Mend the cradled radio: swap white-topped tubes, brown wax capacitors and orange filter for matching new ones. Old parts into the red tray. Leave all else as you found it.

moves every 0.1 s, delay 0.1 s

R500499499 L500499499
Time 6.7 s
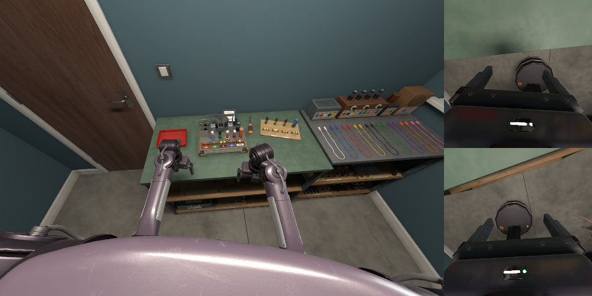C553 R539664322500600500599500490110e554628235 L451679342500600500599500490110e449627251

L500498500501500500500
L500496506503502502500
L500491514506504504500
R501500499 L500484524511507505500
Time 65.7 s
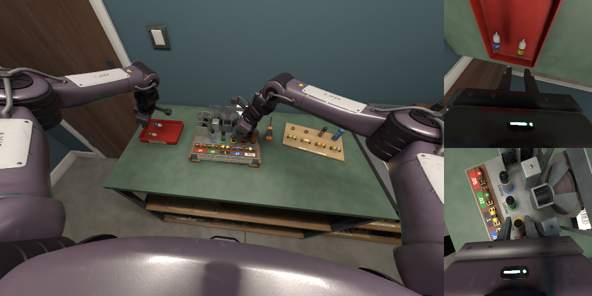C553 R517628364457589516535500594028e594556295 L411630381456588520490517402026e413543304

R507464499500502500500 L537492492499499492500e510496505
R517464501500504500503 L546490490499498490500e510497505
R530473503500507501500 L550489490499498489500e512493505
R541487506500510501500 L552489490498498488500e516486505
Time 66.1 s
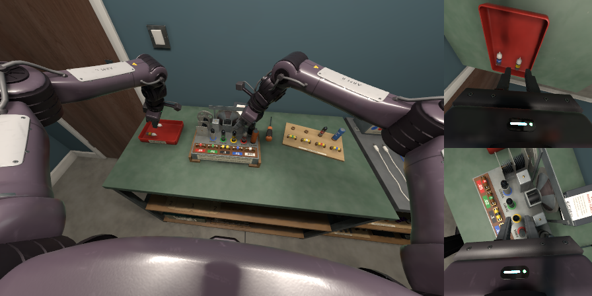C553 R522614365458589519539500592028e597550294 L428627379468593518494517402030e415541305

R549500508500512500500 L553489491498498488500e517487505
R552507508500513500503 L552489491498498488500e516488504
R552509507500514500500 L552489490498498487500e515490504
R552508507500514500500 L552489490498498488500e514495504
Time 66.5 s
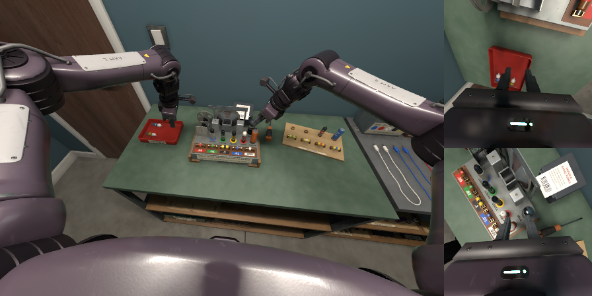C553 R543614369461588526556500583031e607550287 L451622375485598515500515401030e419535306

R552508507500513500500 L551489490498498488500e513500505
R552509508500513500500 L551489490498498488500e511501504
R552509508501513500500 L551489490499498488500
R552508508501513500500 L551489491499498487500
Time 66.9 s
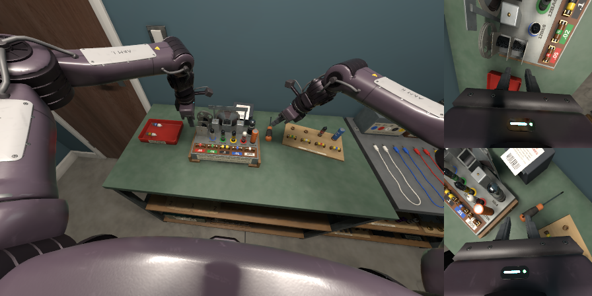C553 R566618373467588534572500569031e615552280 L474617371502599512506512401030e424533308

R551508507500514500500 L551488490498498487500
R551508507500514499500e504500496 L551488490498498488500
R551508508500513499500 L551488491499498488500
R551507508500513500500 L550489491499498488500
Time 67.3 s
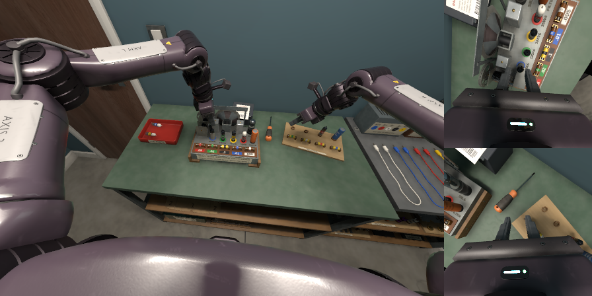C553 R590622377475588540585500553031e619553275 L497612368521597510511508401030e428534310

R551508507500514500500 L550488491498499487500e515505505
R551508507501514500500 L549489491498499488500e517509506
R551508507501513499500 L547491491499498488500
R550508506500513499500 L538502492499498490500
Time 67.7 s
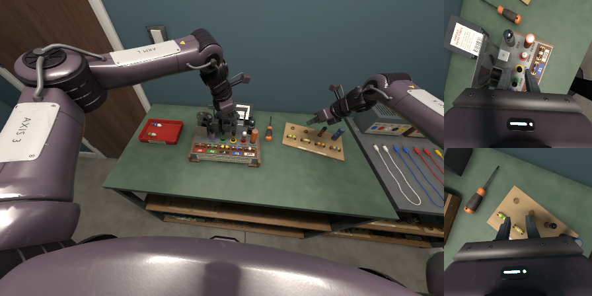C553 R613626381484588544594500534031e619555275 L520608364538592508515503401030e434538312

R547507506500512500500 L526516495499499493500
R538505505501510500500 L514522497
R526503503501508499500 L504520498500500498500
R515501500500505499500 L499513498
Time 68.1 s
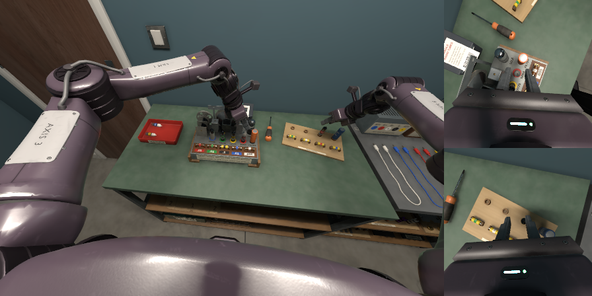C553 R633630384491588547598500518031e614556280 L531615362545589508516500401030e437545313

R505499498 L498505498
hold
hold
L499500499
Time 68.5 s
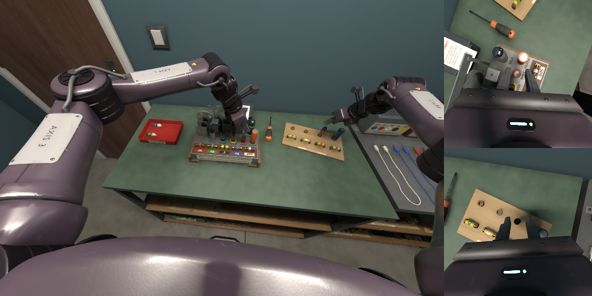C553 R636630384493588547599500515031e612557282 L531617362546588508516500401030e437547314

hold
hold
R495499497 L497499499
R494499496 L496500499
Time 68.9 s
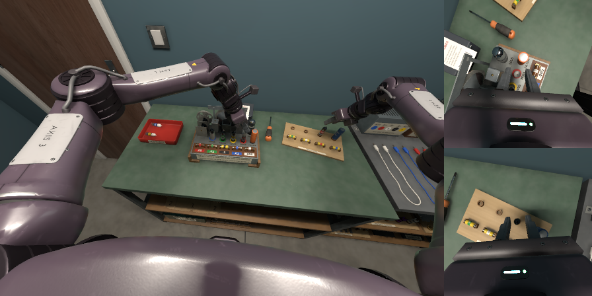C553 R636630384493588547599500515031e612557282 L531617362546588508516500401030e437547314

hold
R498499497
L499499499
hold
R498501498 L499501499
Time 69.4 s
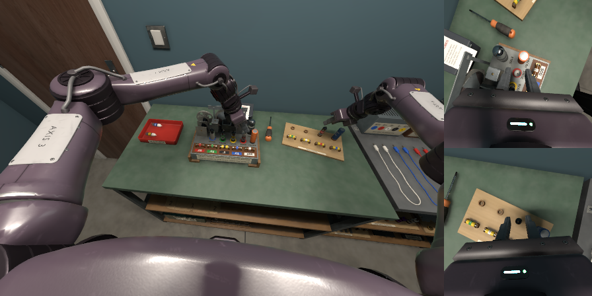C553 R635630384493588547599500515031e613557281 L530618362546588508516500401030e437547314

R498507498 L499507499500499500500
R498514498 L500514498
R498520498 L500520498
R498522498 L499522499
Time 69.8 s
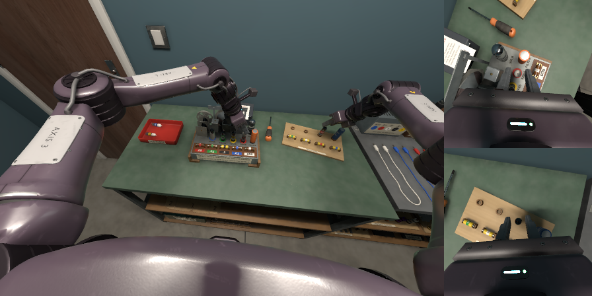C553 R635634384493588547599500515031e612559282 L530621362546588508517500401030e437549314

R498518498 L499518499
R497512497 L499512498
hold
hold
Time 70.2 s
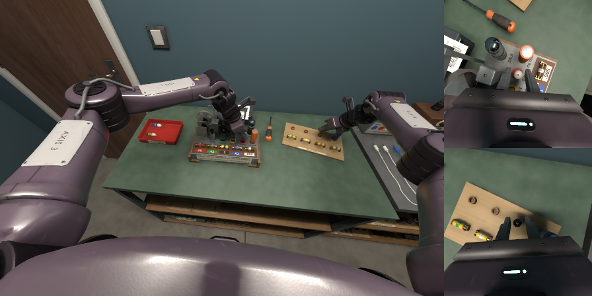C553 R635643384493588547599500515031e609563284 L530629362546588508517500401030e438553314

R498498497 L499499499
R498499497500500500469 L499499499500500499470
Le503497501
R497498497e494501505
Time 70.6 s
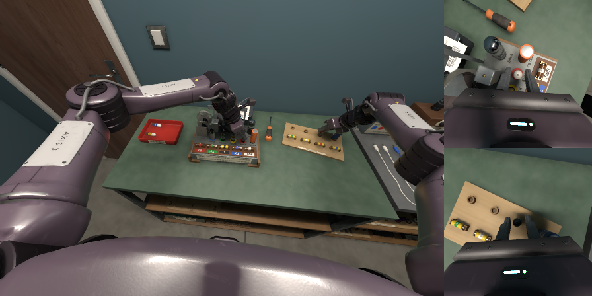C553 R635643384493588547599500515031e608563285 L531630362546588508517500401030e437554314

Re496502504
L499500498
hold
hold
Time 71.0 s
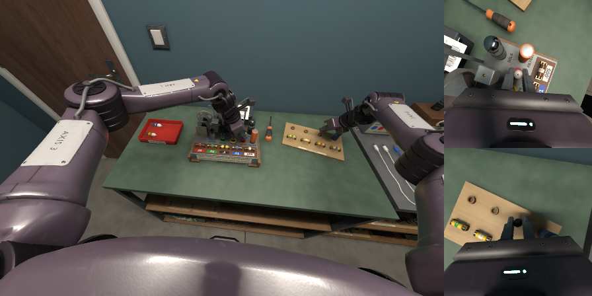C553 R635643384493588547599500515017e608563285 L530630362546588508517500401017e437553314

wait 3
R498498496 L500498499
hold
hold
R497491496 L500492499
R495482496500499500500 L500485498
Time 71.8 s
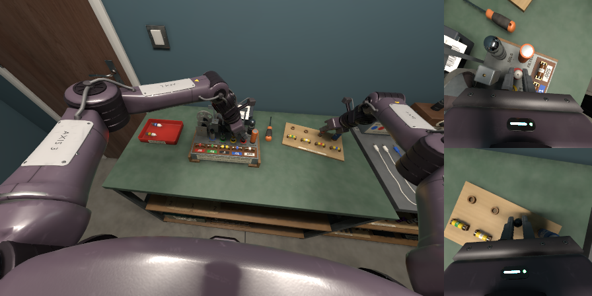C553 R635643384493588547599500515017e609563284 L531630362546588508517500401017e438553314

R486476494500495500500 L500475498
R474474492500492500500 L497474498
R462477490500488500500 L497464499
R453480490500484500500e509489493 L496456500500500501500
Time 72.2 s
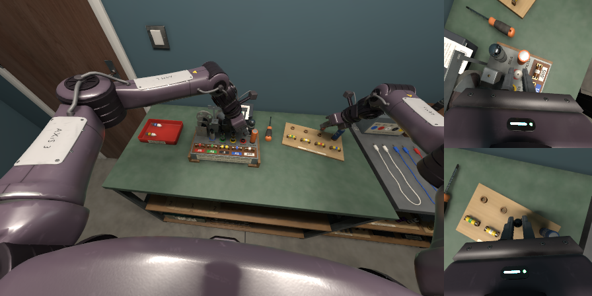C553 R630634383490588546598500521017e614559279 L531621362547588508517500401017e437549314

R450482490500483500500 L491454501500500503500
R450481490500483500500 L484459504501500505500e504472496
R450481489500483500500 L471473510503501508500e502475495
R450481489499483500500 L458489514504501512500e502481496
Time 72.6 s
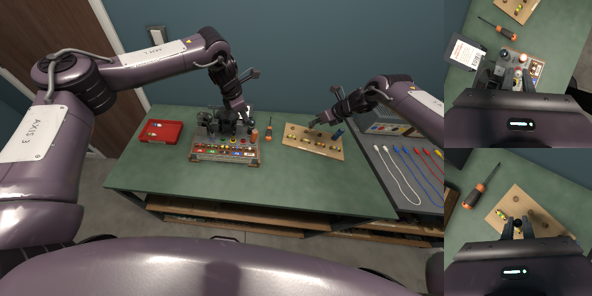C553 R609626379479588542589499545017e619555275 L527602363543590509517502401017e436538312

R451482489499483500500 L451502516504501514500e501488497
R450481490500483501500 L449509518505502515500e502491498
R451481490500483501500 L449512518505502515500e502489497
R452481489500483500500 L449511517505501515500e503487496
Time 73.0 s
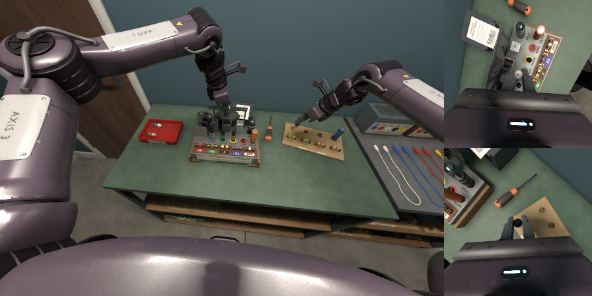C553 R587617375469588535574500567017e618551276 L507601371524596514513511402017e435532310

R451482488500483500500 L448510517505501515500e503492498
R451482488500483500500 L448510517505501515500e503498500
R451481489500483500500 L449511517505501515500e503501501
R451481489500483500500 L449511518505501515500e504502501
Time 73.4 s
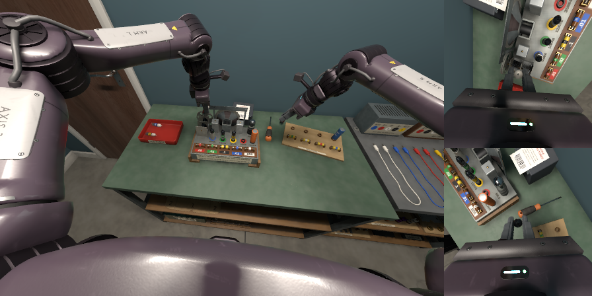C553 R566610370461588526554500584017e614548280 L485606379502598521508521402017e434527309

R452482489500483500500 L448510518505501515500
R452483489500483500500 L449509517505501515500
R453490489500483500500e474489518 L450510517505501515500
R456500489500484500500e474488516 L451513516505502515500
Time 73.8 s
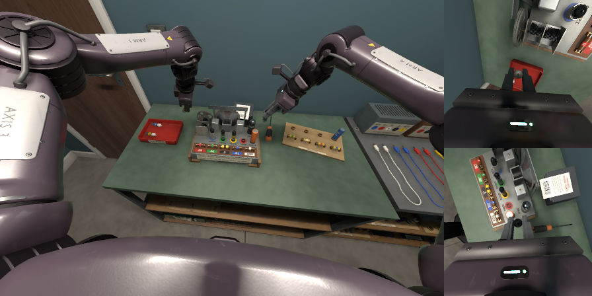C553 R545602366455588515530500595017e606543287 L462611388481594528500528404017e434528309

R465517491500488501500e479498513 L456521515504502513500
R476531493500492501500 L463529512504501511500e501527508
R488540496500495500500 L477536508503500508500e499537508
R497541498500498500500e493524507 L488539504502500504500e500540508
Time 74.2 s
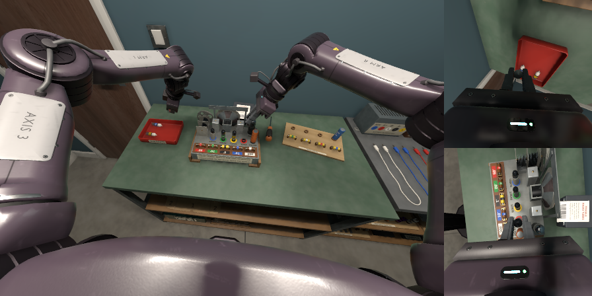C553 R529609362453588505511500599017e599542292 L443621395463586534492533406017e434534311

R500532498 L494532500e501529505
R500520498 L498520498e505517504
R501509497 L501508497500500500500e507509502
Le506507502
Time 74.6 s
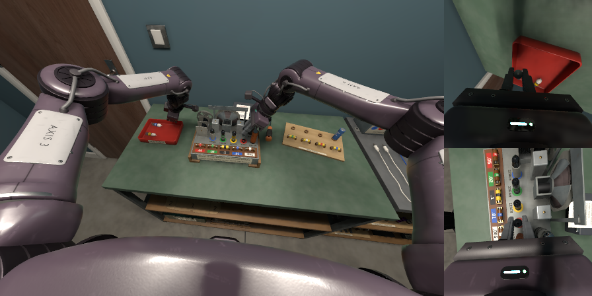C553 R528623362453588504509500600017e597550293 L439635396460585535490534407017e433546312

L501499498
hold
hold
hold
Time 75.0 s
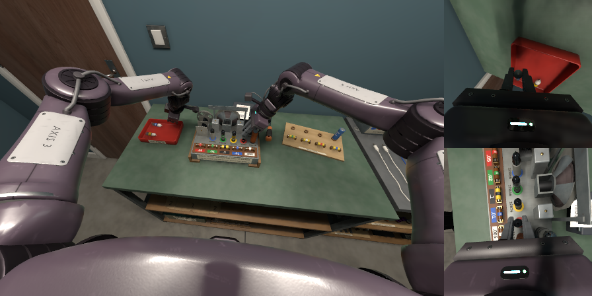C553 R528624362453588504510500600017e597551293 L439636396460585535490534406017e433547313

R501499499
R502499500 L501499498
hold
hold
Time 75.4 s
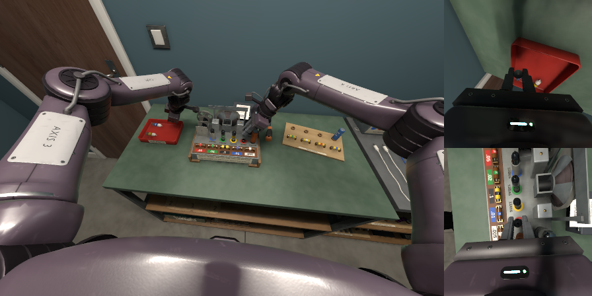C553 R528624362453588504509500600017e597551293 L439636396460585535490534406017e433547313

hold
R501503499 L500505498
R502507500500500499500 L500512499
R502508500e495502504 L499519500e505519502
R501507499e495506502 L499523500
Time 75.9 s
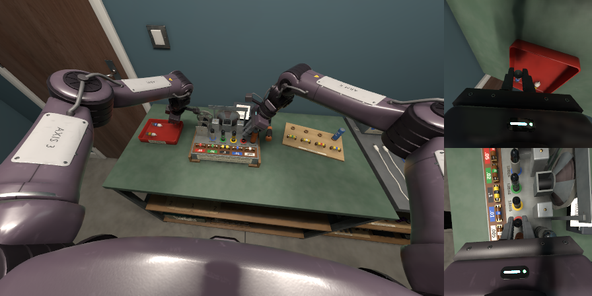C553 R529626363454589504510500600017e597551294 L439639396460585535490534406017e434549313

R500507498e496507503 L499520499501500500500
R500508498e495505503 L500513499501501500510
R501508498 L500506498500500500509
R501512498 L500502498500500500500
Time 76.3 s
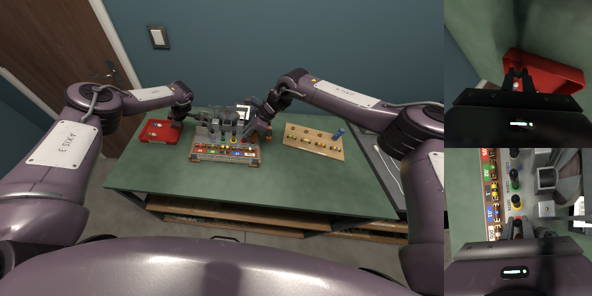C553 R529629363453588504509500600017e596553294 L439648397460584536490535407017e435555313

R501512500
R502515500
hold
L500499501
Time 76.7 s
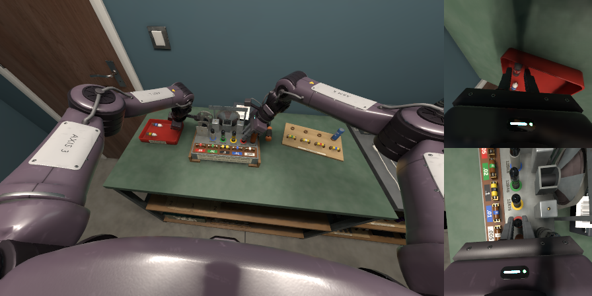C553 R529630364453588504509500600017e596554296 L439648398460584536490535407026e436556315

R502510499 L500492501
R502504499 L501482501
R502500499 L501469500
R502497499 L501460499
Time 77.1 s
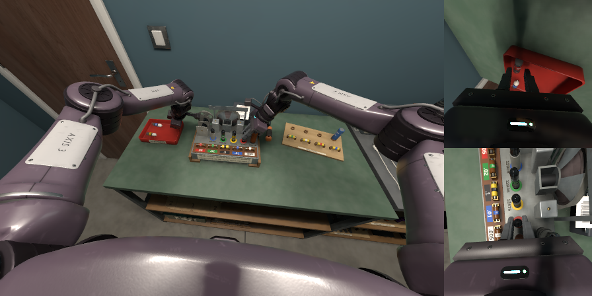C553 R529630363453588504509500600017e596554295 L439644397460584536490535407026e435554314

R502496499 L500465497
L500476497
L499487498
hold
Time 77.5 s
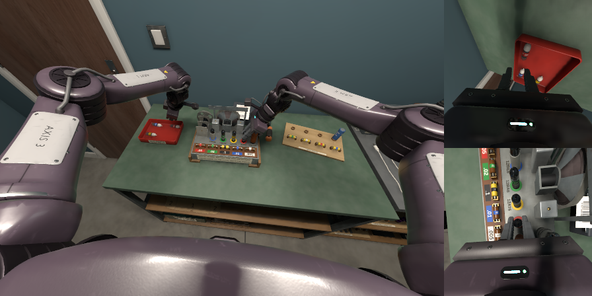C553 R529630362453588504509500600017e597554294 L439630397460584536490535407026e431546312

hold
hold
R500499498500500500500
hold
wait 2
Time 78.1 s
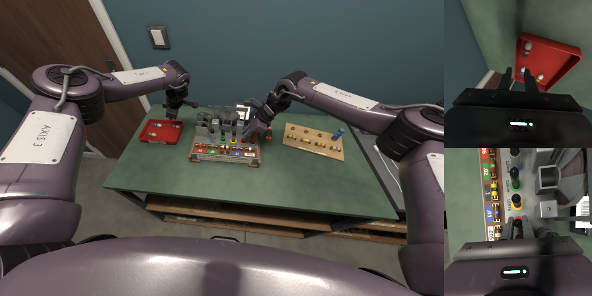C553 R528630362453588504509500600017e597554294 L439630397460584536490535407026e431545312

R501499498500500500511
hold
hold
hold
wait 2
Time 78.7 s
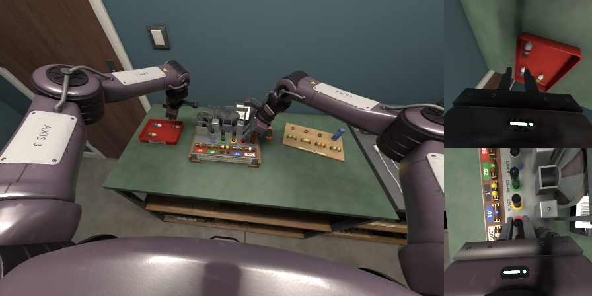C553 R529630362453588504509500600028e597554294 L439630397460584536490535407026e431545312

R500496499 L502499496
R501488500500501499500 L505499492499500498500
R502477500 L508498486498501496500
R504466499 L513498479496501494500
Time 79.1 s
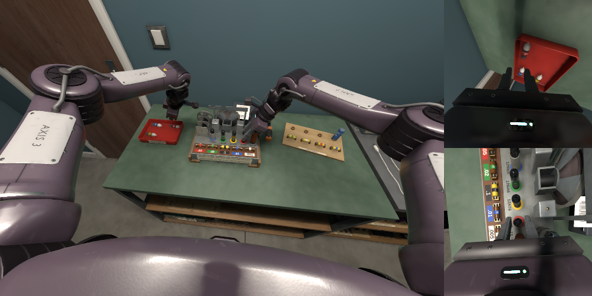C553 R529628362454589504510500600028e597553294 L440630395461585535490534407026e430545312

R510463498501501499500 L519498472495501491500
R522472498501502498500 L523498466495502489500
R534486499500502498500 L525497464494502489500
R543500500500503497500 L525497464493502489500
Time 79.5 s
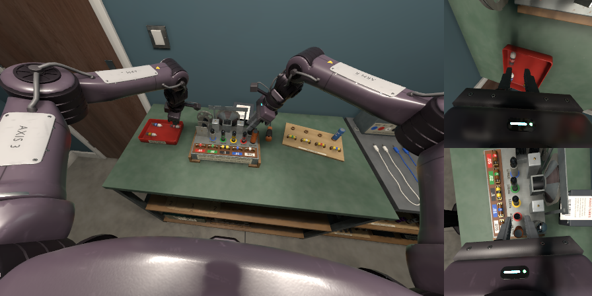C553 R534614363456589506512499599028e600546291 L448629384473591530492529405026e422543309

R549510501500504496500 L526498466493502488500e489493494
R550514501501504496500 L525498470493502488500e491491494
R550514500501504497500 L524496473493502488500e491498495
R549514499501504497500 L523496476493502487500e490503495
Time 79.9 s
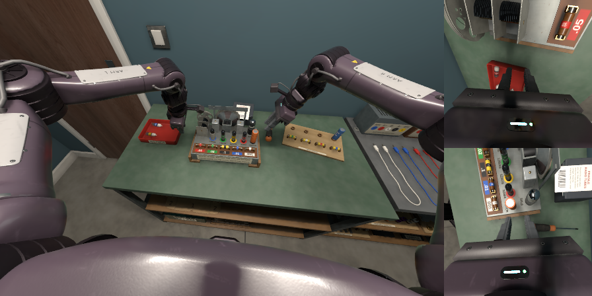C553 R555617364461591509517498599028e607546286 L459628370490597521493521402026e415540305

R548513500501504496500 L521497479493502487500
R549513500500504496500e505501496 L520497482493502488500
R549513501501504496500e502499497 L520497483493502488500
R549514501501504496500 L520496485493502487500
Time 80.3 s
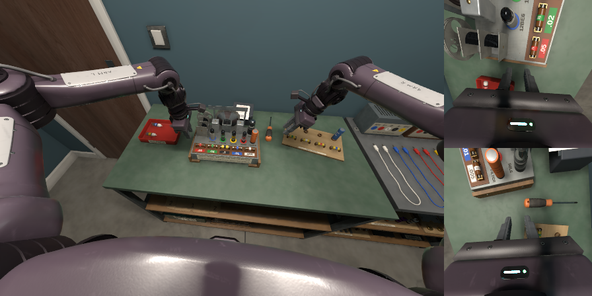C553 R577623364466593512523496597028e612547282 L469627361510599511493512401026e410542303

R549514500501504496500 L519495486493502488500
R548513499501504496500 L516496488494502489500
R548513500501504496500 L514497491495502491500
R548513500501505496500 L509498493497501494500
